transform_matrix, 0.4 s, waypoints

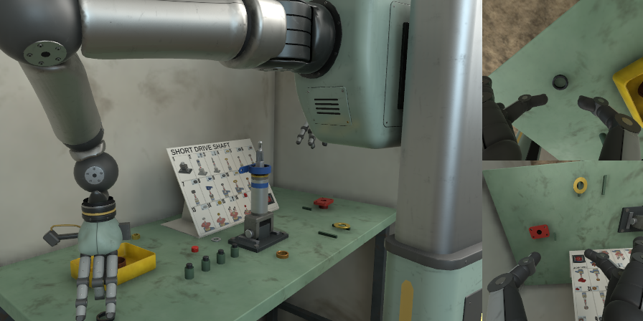R 543 -336 268, 1 0 -100, -30 96 0, 70, tips 0 -45 144, 23 102 129, 0 43 145, -23 103 129. L 278 481 58, 0 -1 -100, 93 -36 0, 43, tips 0 31 129, 23 -103 129, 0 -29 130, -23 -98 133. Base. Camera -437 635 423, 83 -54 -16, -55 -84 0
right matrix: -0.955 -0.297 0.009 0.543 -0.297 0.955 0.002 -0.336 -0.009 0.000 -1.000 0.268; gripper: 0.070; thumb: 0.000 -0.045 0.144; index: 0.023 0.102 0.129; middle: 0.000 0.043 0.145; ring: -0.023 0.103 0.129
left matrix: 0.360 0.933 0.001 0.278 0.933 -0.360 -0.008 0.481 -0.007 0.003 -1.000 0.058; gripper: 0.043; thumb: 0.000 0.031 0.129; index: 0.023 -0.103 0.129; middle: 0.000 -0.029 0.130; ring: -0.023 -0.098 0.133
base: 0.000 0.000 0.000

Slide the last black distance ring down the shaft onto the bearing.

right matrix: -0.955 -0.297 0.009 0.542 -0.297 0.955 0.004 -0.336 -0.009 0.001 -1.000 0.268; index: 0.023 0.103 0.129; ring: -0.023 0.102 0.129
left matrix: 0.353 0.936 0.000 0.272 0.936 -0.353 -0.008 0.483 -0.007 0.002 -1.000 0.005; ring: -0.023 -0.101 0.130
